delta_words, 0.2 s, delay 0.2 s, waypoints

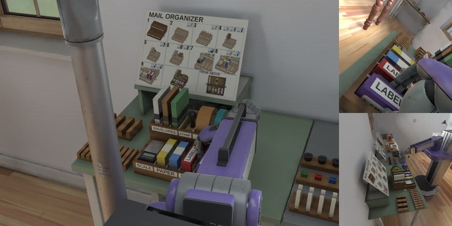R 65 950 1195, -7 100 4, -91 -8 41, 37, tips 15 22 122, 24 74 123, 7 74 124, -8 28 64, -17 31 57. Base. Camera 1822, -4 54 84, 100 7 0

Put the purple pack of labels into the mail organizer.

R left 7 up 59 away 3 tipnear 1 open 16t500491500i500509500m500509499r500501506l500500507 B500499500
